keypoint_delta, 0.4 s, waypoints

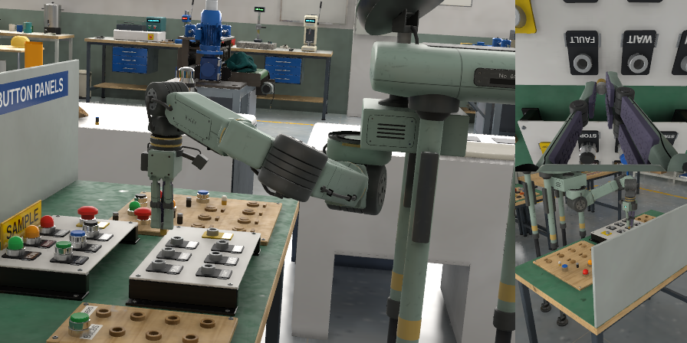R -167 435 1575, 0 100 1, -12 1 -99, 11. Base. Camera 532, 1 20 98, 100 -6 0

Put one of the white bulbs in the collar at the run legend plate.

R505495405499499488502499510 B500500500
